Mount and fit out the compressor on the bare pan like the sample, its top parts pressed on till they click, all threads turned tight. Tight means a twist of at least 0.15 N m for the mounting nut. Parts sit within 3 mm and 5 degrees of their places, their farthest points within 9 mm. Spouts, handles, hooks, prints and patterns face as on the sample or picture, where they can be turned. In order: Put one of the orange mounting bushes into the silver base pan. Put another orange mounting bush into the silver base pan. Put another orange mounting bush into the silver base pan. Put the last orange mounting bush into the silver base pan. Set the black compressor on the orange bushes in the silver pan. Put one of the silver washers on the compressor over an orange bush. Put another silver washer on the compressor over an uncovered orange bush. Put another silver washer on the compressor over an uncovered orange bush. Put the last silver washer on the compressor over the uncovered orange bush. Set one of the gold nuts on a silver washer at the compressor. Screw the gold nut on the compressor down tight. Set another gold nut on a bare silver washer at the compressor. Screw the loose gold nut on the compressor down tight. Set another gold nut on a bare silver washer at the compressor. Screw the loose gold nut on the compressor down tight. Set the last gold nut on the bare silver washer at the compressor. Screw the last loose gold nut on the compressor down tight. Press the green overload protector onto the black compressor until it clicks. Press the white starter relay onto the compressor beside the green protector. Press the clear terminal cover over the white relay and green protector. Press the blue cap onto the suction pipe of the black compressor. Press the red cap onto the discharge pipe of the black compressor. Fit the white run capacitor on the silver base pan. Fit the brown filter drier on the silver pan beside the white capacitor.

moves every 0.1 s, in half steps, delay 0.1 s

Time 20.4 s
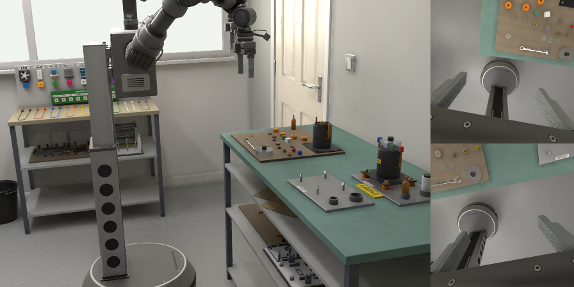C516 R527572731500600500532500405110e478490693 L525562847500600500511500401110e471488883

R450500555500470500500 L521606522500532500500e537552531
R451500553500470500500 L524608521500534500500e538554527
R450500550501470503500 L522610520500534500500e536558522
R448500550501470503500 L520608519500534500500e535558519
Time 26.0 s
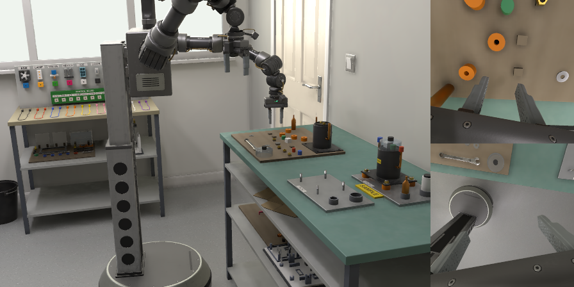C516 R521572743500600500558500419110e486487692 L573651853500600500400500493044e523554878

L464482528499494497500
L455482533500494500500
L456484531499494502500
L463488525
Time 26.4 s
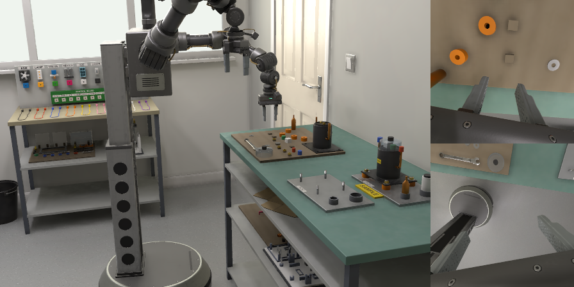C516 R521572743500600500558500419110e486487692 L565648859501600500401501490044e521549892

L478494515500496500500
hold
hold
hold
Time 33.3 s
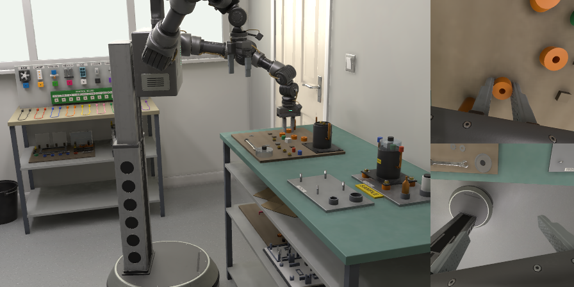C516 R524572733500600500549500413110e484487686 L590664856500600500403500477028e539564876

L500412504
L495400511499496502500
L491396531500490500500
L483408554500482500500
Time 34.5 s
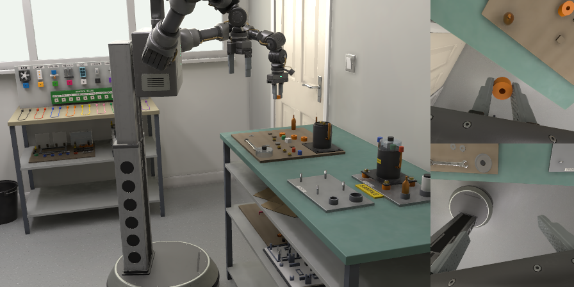C516 R524572733500600500549500413110e483487686 L579625894501600500423500436028e526537921

L489486541e482478521
L496494515e496494505
L500500500500500500500e500500500
L501500498e500498500
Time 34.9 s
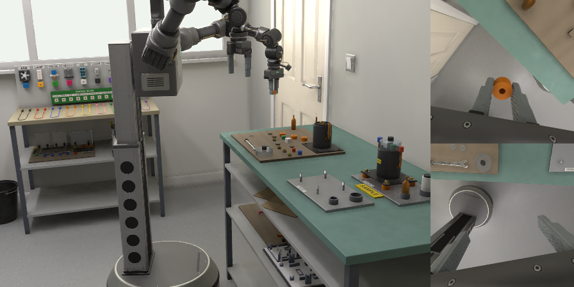C516 R524572733500600500549500413110e483487686 L577623901500600500428500431028e523534924

hold
hold
B500500498
B500500493
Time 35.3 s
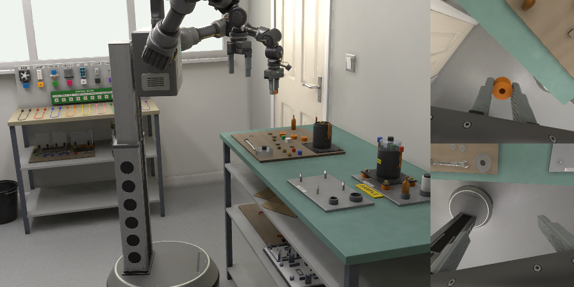C516 R524572733500600500549500413110e484487686 L577623901500600500428500430028e523534924

B501500485
B502500476
L502500496 B502500469
R500500496 L502500496 B502500462
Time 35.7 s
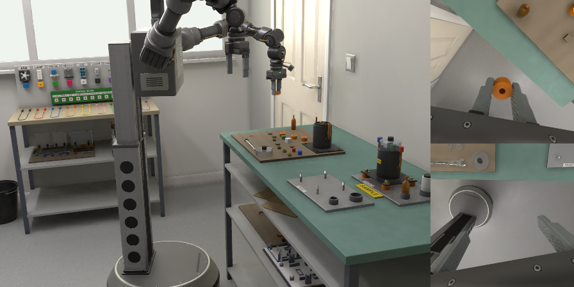C516 R520572729500600500545500411110e476487683 L582623894500600500425500434028e531534917

B502500455
L499498497 B502500447
B502500442
B503500435
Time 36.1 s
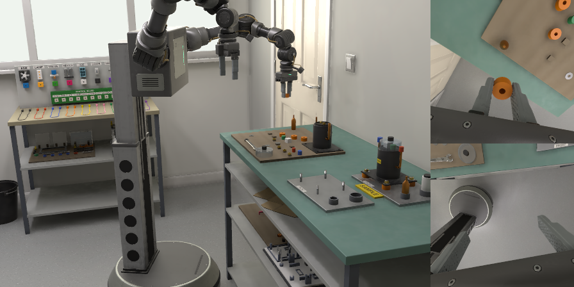C516 R509572716500600500532500405110e458487677 L593623871500600500416500445028e547534900

B504500430
R499502497 B504500427
R498500499 L501500498 B503500422
B503500420
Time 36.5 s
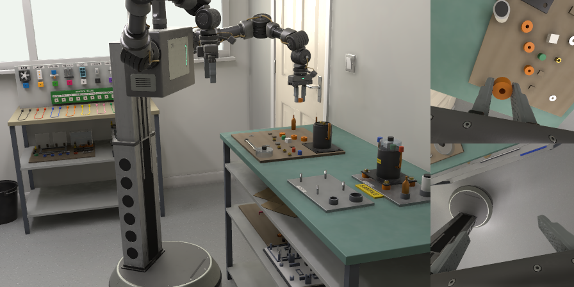C516 R490572701500600500512500401110e431487673 L604623835500600500407500464028e566534872

B503499417
B504499414
R498500499 B504499413
B504499413
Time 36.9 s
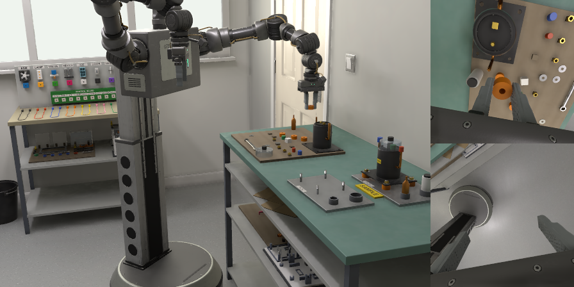C516 R463572689500600500487500401110e399487676 L607623791500600500401500487028e579534836

B504499414
B504499416
L497498501 B503499418
B503499420
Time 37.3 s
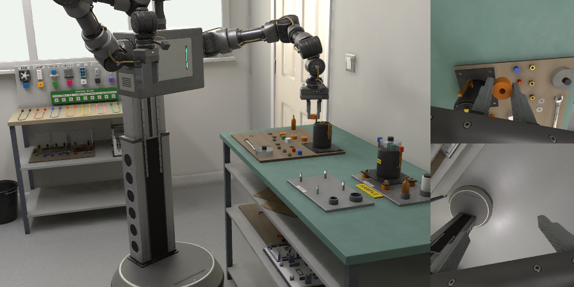C516 R434572683500600500463500407110e369487687 L599623746500600500401500512028e583534797

B503499424
B503499429
R502500501 L502500501 B503499433
B502499438
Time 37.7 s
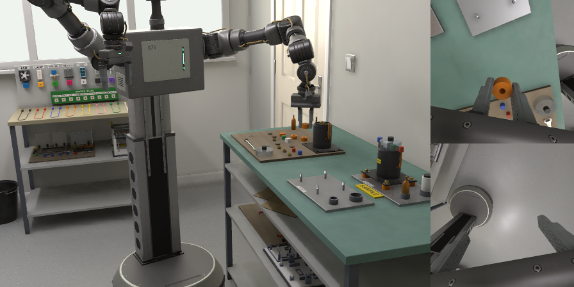C516 R408572684500600500444500417110e346487701 L582623710500600500406500534028e579534765

L501500503 B502499443
B502499451
L501498503 B502499458
B501499465
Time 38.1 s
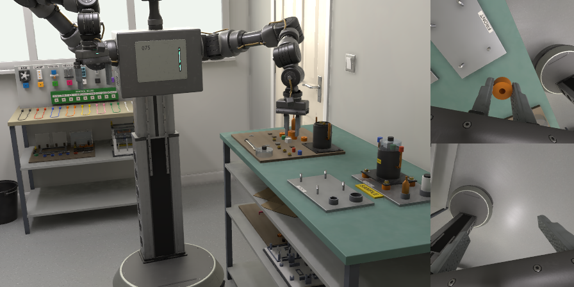C516 R390572688500600500431500427110e333487714 L566623687500600500412500548028e572534742

L504500502 B500499473
R502500501 B500499481
R504498502 L503500503 B500499488
L503500503
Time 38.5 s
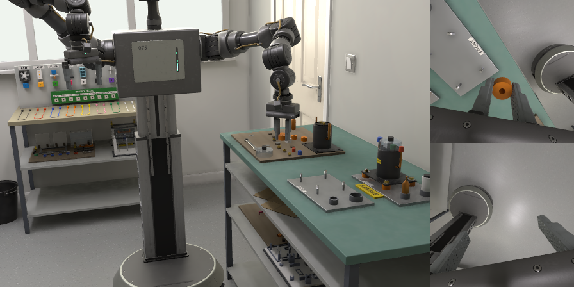C516 R382572691500600500426500432110e327487720 L558623678500600500416500554028e568534734

R503500499
hold
hold
hold
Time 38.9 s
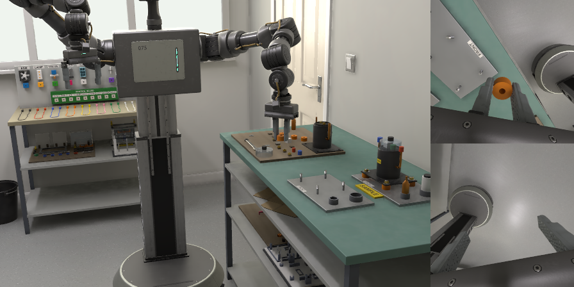C516 R383572692500600500426500433110e328487720 L558623678500600500416500555028e568534734

L518510503500506500500 B500500500
L539522506500510500500
L563540512500516500500
L575550513500520500500
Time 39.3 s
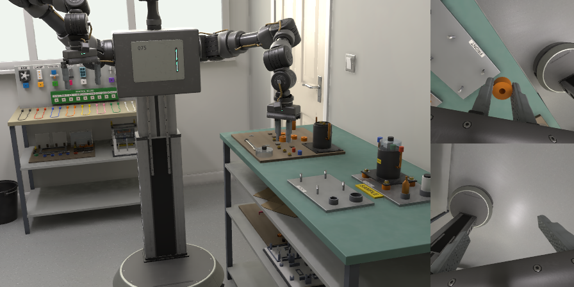C516 R382572692500600500426500433110e328487720 L563626678500600500419500558028e570536736

L583558514500522500500
L581558513498522499500
L583560514498522499500e514548508
L585558515498522499500e506558502
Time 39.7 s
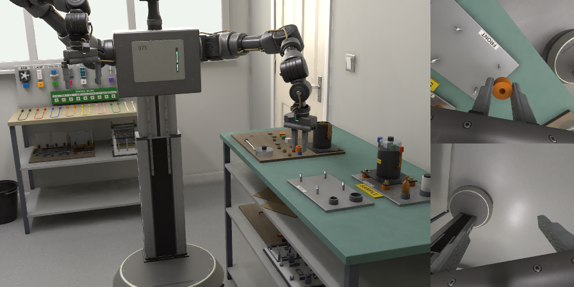C516 R382572692500600500426500433110e328486720 L579637681500600500429500570028e573544737

Re500502500 L581558513500522500500e498558495
L571554511500520500500e491554490
L547550507501514498500e488552488
L525532502
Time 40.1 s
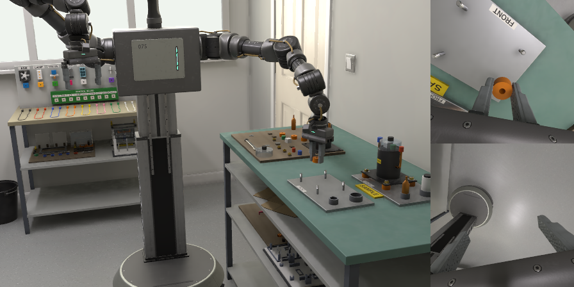C516 R383572692500600500426500433110e328487720 L594649684499600500440499580028e571556736

L506520502
hold
L500500500
hold
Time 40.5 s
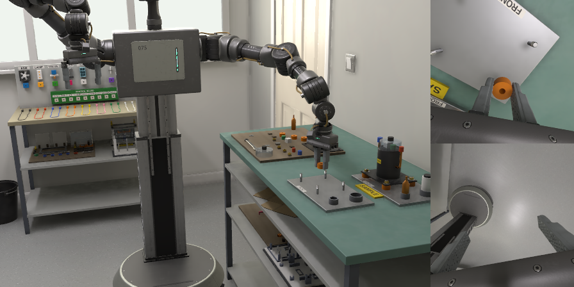C516 R382572692500600500426500433110e328487720 L596653684500600500441500580028e570558735

hold
L502500501
L503502503
L507502505
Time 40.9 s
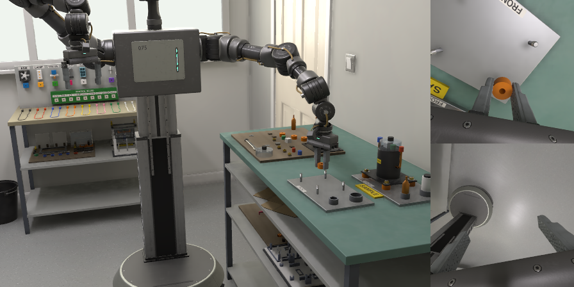C516 R382572692500600500426500433110e328487720 L596653684500600500440500580028e571558735

L508504506
L510504507
L509504508
L509502508
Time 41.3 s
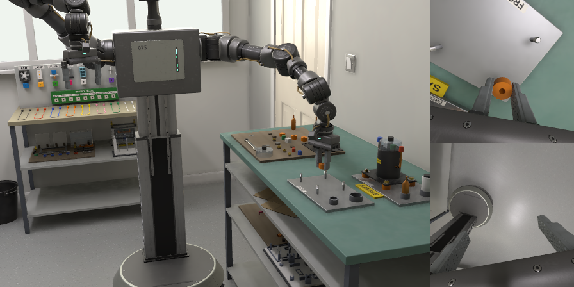C516 R382572692500600500426500433110e328487720 L598654685500600500441500580028e571559736

L508502508
L508504506
L510504507
L508506506
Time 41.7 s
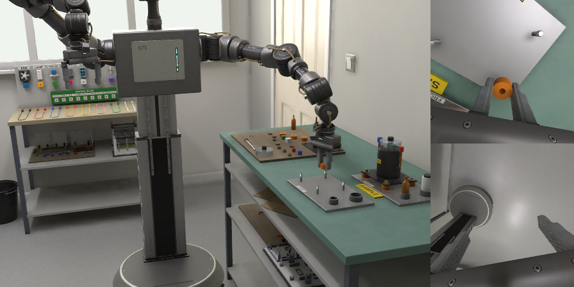C516 R382572692500600500426500433110e328487720 L600654686500600500440500580028e571560736

L507508505
L503510503
L501510503
L500510500
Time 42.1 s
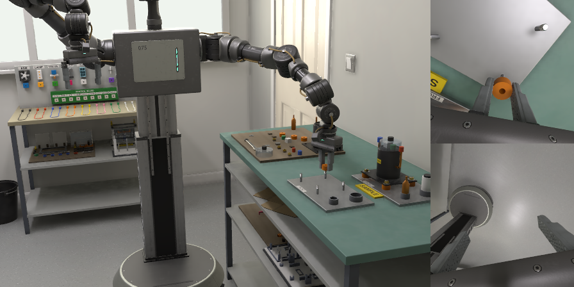C516 R382572692500600500426500433110e328487720 L601656687500600500440500580028e571561737

L500510500
L500512500
L500512500
L500512500
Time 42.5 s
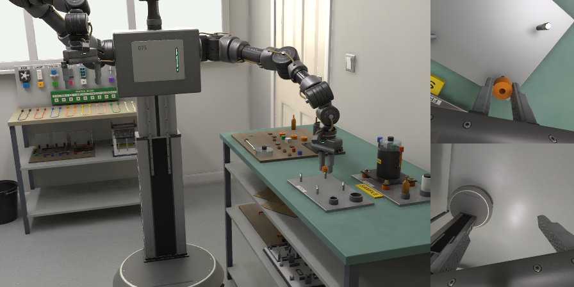C516 R382572692500600500426500433110e328487720 L601658687500600500440500580028e571562736

L500512500
L500510500
L500510500
L500512500
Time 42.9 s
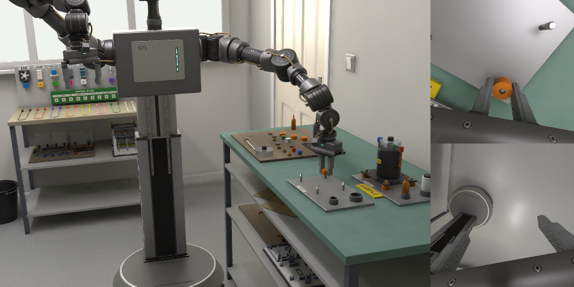C516 R382572692500600500426500433110e328487720 L601660687500600500440500580028e570565735

L500512500
L500512500
L500510500
L500512500
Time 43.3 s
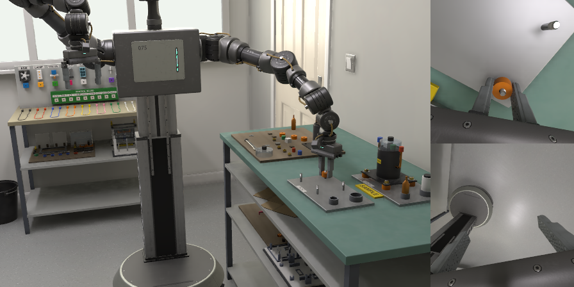C516 R382572692500600500426500433110e328487720 L601663687500600500440500580028e569567735

L500512500
L500512500
L500512500
L500500500
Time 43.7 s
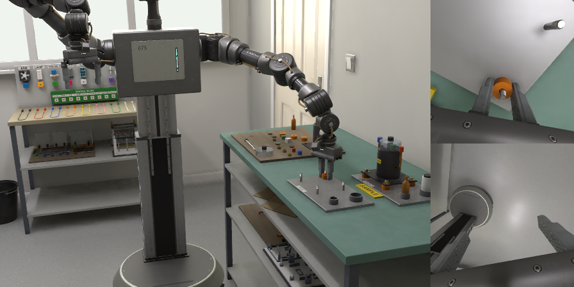C516 R382572692500600500426500433110e328487720 L601664687500600500440500580028e568569734

hold
hold
hold
hold
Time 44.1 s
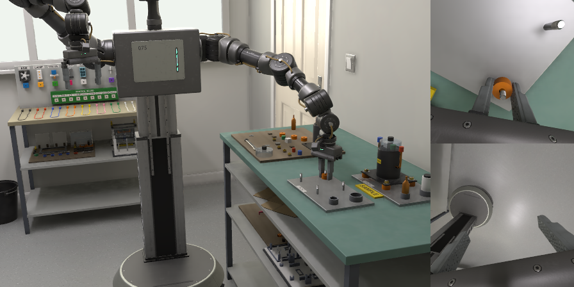C516 R382572692500600500426500433110e328487720 L601664687500600500440500580028e568568734

hold
L500500500500502500512
hold
hold
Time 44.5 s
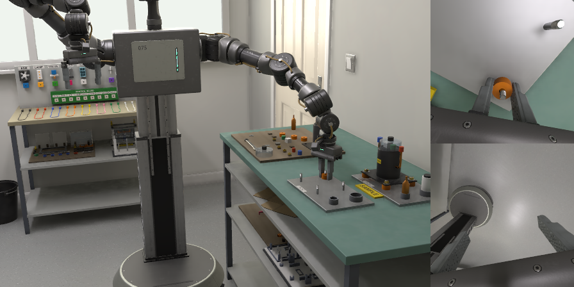C516 R382572692500600500426500433110e328487720 L601664687500600500441500581028e568568734

hold
hold
hold
hold
hold
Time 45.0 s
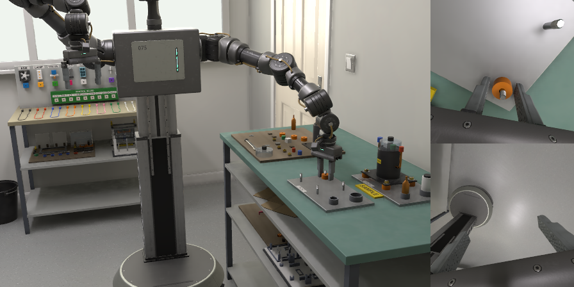C516 R382572692500600500426500433110e328487720 L601664687500600500441500581040e568568734

L500486500
L500462500
L502432510499494502500
L507412525499486502500
L510402543500476500505
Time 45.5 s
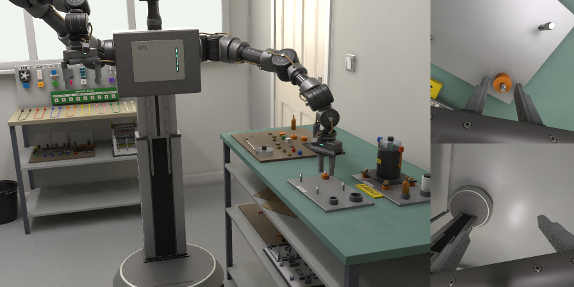C516 R382572691500600500426500433110e328487720 L601655688500600500439500579040e575558740

L512402558500468500500
L513402566500462500500
L516404570502460501500e545440582
L514406569502462501500e534436578
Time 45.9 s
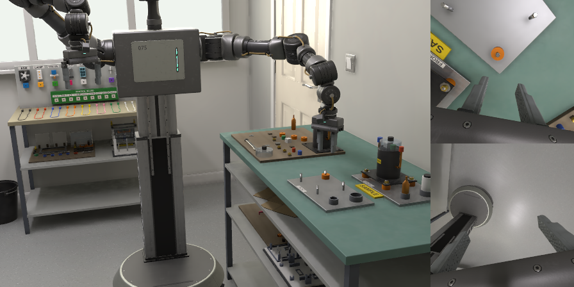C516 R382572692500600500426500433110e328487720 L604636700500600499423501564045e586546757

L515406567502462501500e527438575
L512416564502464501500e520450565
L510434552502470501500e513460556
L508458538502478501500e507472535
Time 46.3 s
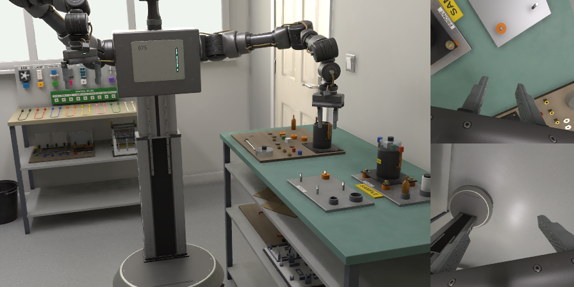C516 R382572692500600500426500433110e328487720 L606618713500600500410500543045e591535771

L504482517
hold
hold
hold
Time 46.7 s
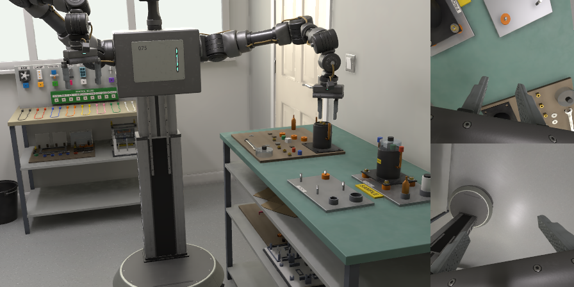C516 R382572692500600500426500433110e328487720 L607614716500600500407500536045e591533772

hold
B504500500
B511500499
B521500498
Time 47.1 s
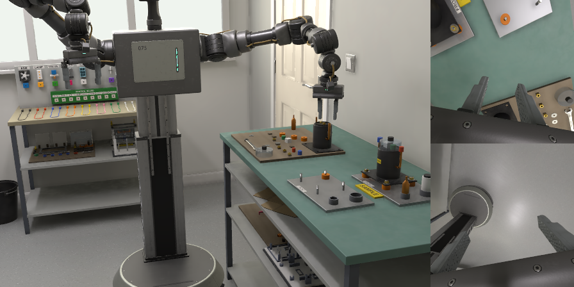C516 R382572691500600500426500433110e328487719 L607614715500600500407500536045e591533770

B529500497
B537500497
B544500496
B551500495
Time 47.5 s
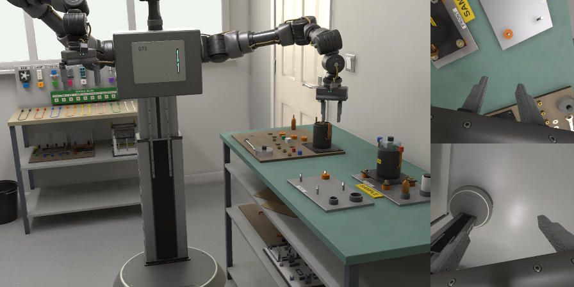C516 R384572679500600500425500433110e330487706 L609614700500600500407500537045e594533754

B557500494
B561500494
B567500493
B569500492
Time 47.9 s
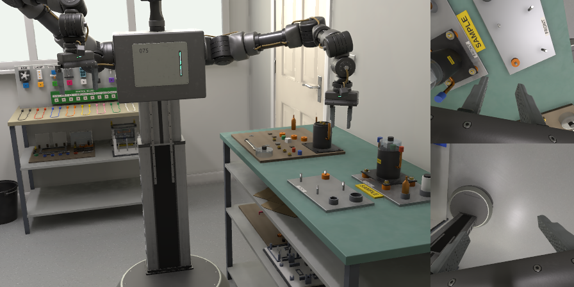C516 R387572656500600500424500435110e334487683 L612614674500600500408500539045e598533727

B573499491
B574499491
B573499492
B573500493
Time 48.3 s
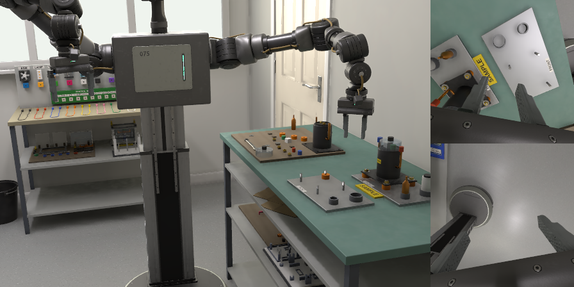C516 R390572627500600500423500437110e337487655 L615615639500600500409500541045e602533692

B571500493
B569500492
B565499491
B560499492
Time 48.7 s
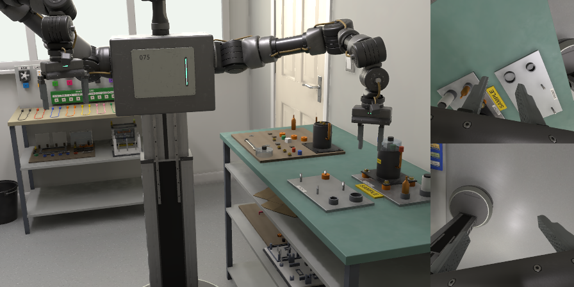C516 R392572599500600500421500438110e340487629 L618615606500600500410500543045e606533660

B554500495
B548500497
B542500495
B534500495
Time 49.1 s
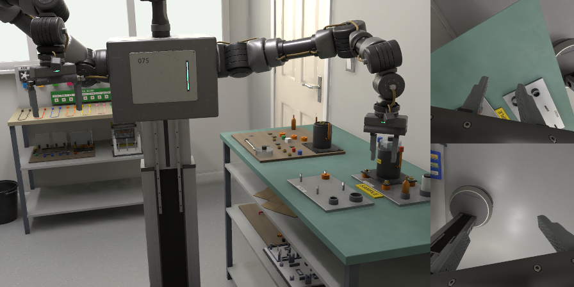C516 R393572578500600500420500440110e341487610 L619615581500600501411500545045e608533637

B527500497
B518500498
B509500498
B502500501
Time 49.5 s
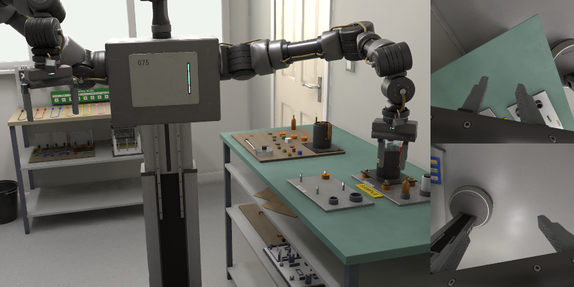C516 R393572568500600500420500440110e342487603 L620615570500600501411500545045e609533628

B500500507
B500500516
B500500525
L503502499 B500500532
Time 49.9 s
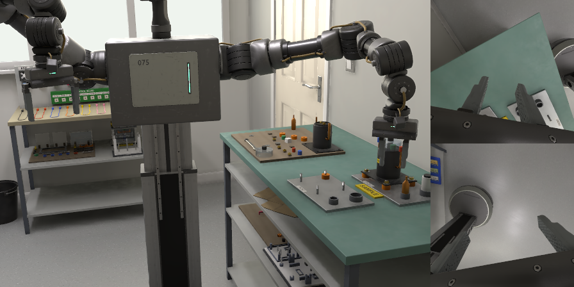C516 R396572567500600500422500438110e345487598 L622614575500600500410500543045e610533634

R503500497 B500500539
L503500503 B500500546
B500500554
L500500504 B500500560
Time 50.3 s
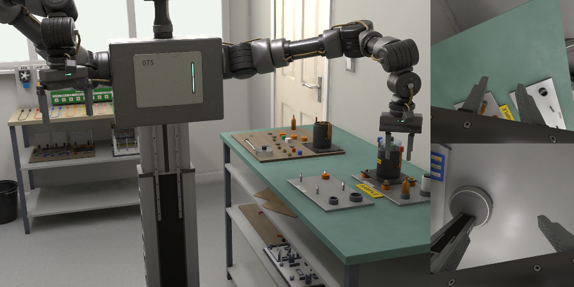C516 R410572560500600500430500429110e356487584 L633615596500600500405500532045e615534655

R502500501 L501500503 B500500565
B500500571
R502500501 B500500575
B500500579
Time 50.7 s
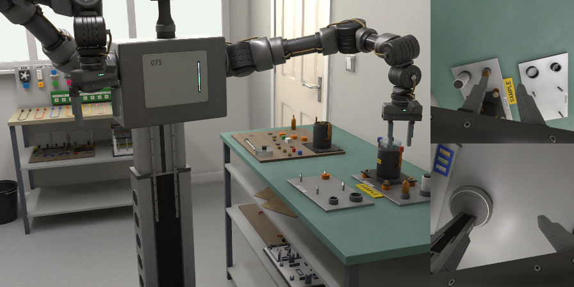C516 R433572553500600500445500417110e376487566 L645615632500600500401500513045e615534687

B500500583
B500500583
L499500502500498500500 B500500586
R500500500 B500500586
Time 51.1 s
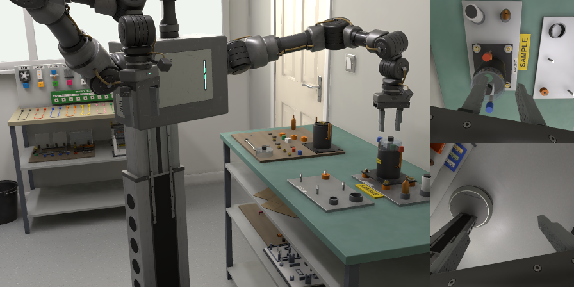C516 R463572552500600500466500406110e405487550 L650615679500600500401500489045e607534726

B500500586
B500500586
B500500586
B500500582
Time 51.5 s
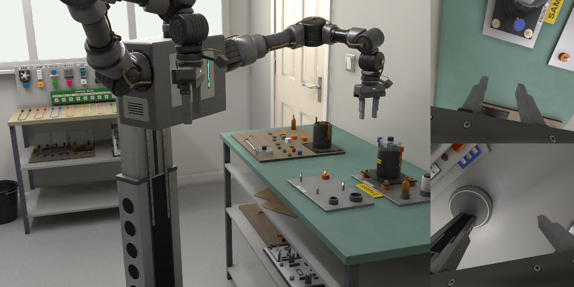C516 R493572557500600500491500400110e437487541 L643615727500600500407500463045e590534761

B500500581
B500500578
B500500571
B500500566
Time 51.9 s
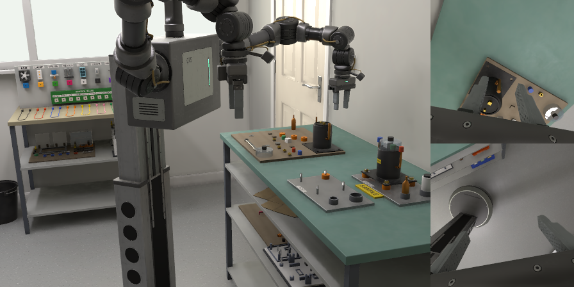C516 R519572569500600500514500401110e468487540 L626615768500600500418500443045e567534789

L499498497 B500500561
B500500555
L502498496 B500500549
R498500499 B500500542
